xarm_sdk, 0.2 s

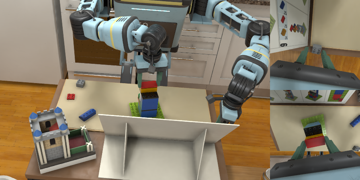R 535 11 160, -2 0 -100, 24 -97 0, 63. L 640 288 50, 7 -17 -98, -99 13 -9, 44. Base. Camera 1503 -28 956, -76 -1 -65, -6 100 5
right.set_servo_cartesian([534.6, 11.0, 160.4, -179.8, 1.0, 13.7])
right.set_gripper_position(485)
left.set_servo_cartesian([639.6, 288.1, 50.0, -174.8, -9.0, -98.6])
left.set_gripper_position(344)
base.move(0.0, 0.0, 0.0)

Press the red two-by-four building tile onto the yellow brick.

right.set_servo_cartesian([534.7, 10.4, 149.4, -179.8, 1.1, 13.7])
right.set_gripper_position(408)
left.set_servo_cartesian([639.7, 288.0, 50.0, -174.8, -9.0, -98.6])
